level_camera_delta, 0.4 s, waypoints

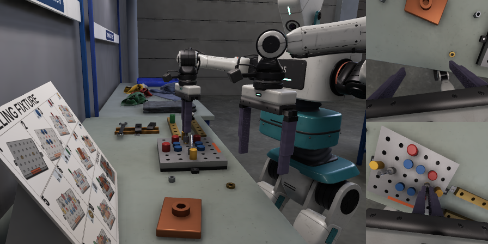R 17 286 1026, 0 100 0, -40 0 92, 9. L 190 244 631, 0 100 0, -43 0 90, 128. Base. Camera 372, 0 25 97, 100 -2 0

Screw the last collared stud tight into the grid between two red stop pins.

R499500501500609500491 L500500500 B500500500
